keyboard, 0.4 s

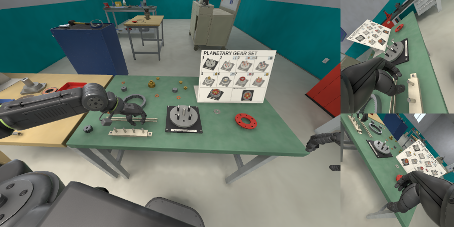R 409 304 120, 0 100 0, -34 0 94, 40, tips 13 13 105, 18 66 105, 3 65 105, -10 66 102, -23 68 92. L -143 403 314, 1 100 1, -89 1 -45, 20, tips 12 -23 105, 20 -55 105, 5 -56 105, -8 -34 55, -18 -32 50. Base. Head 16 47. Camera 495, 0 74 68, 100 0 0

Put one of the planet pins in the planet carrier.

L> d2 f5
